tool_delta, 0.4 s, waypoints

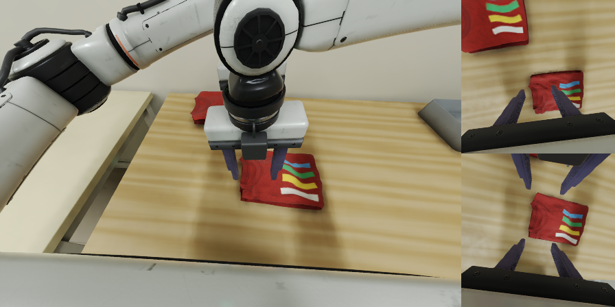R 51 294 171, 13 99 5, 99 -13 -7, 69. L 59 293 318, 12 99 -5, 99 -12 -7, 70. Base. Head 3 53. Camera 435, 0 80 61, 100 0 0

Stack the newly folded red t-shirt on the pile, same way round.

R500495557500498501500 L506498558500501501500 B500500500 E500499
